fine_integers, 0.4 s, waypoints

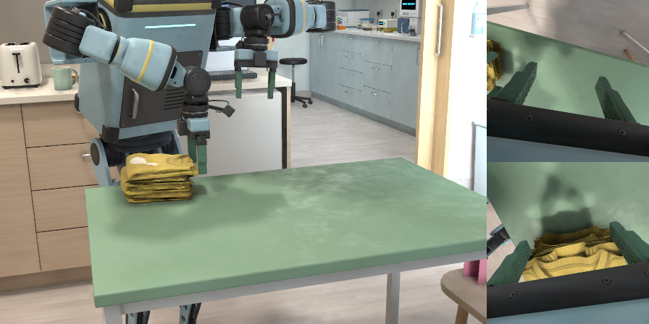R 459 -136 69, 1 -1 -100, 93 -38 1, 107. L 403 101 212, 5 -11 -99, 38 92 -8, 80. Base. Camera 1691 -952 469, -76 59 -26, 62 78 -2
45945,-13592,6946,25946,17436,50,10730,40316,10075,21224,5914,30104,-1465,8012,0,0,0

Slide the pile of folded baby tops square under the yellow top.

46501,-12246,7346,26030,17313,37,10730,40382,10044,21197,5898,30075,-1664,8012,-36,-22,-1
